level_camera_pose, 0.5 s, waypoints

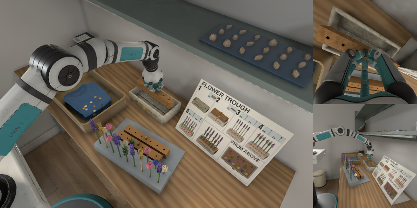R 4 703 721, 10 99 12, 38 7 -92, 8, tips 0 -12 147, 12 -4 147, 8 10 147, -7 9 146, -10 -4 147. Base. Camera 847, 1 76 65, 100 -2 0
R501676430510599512538507408008t500500500i500500500m500500500r500500500l500500500 B500500500

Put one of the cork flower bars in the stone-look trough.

R501678430510599513538508408000t500513492i480506487m491483488r511487489l518504489
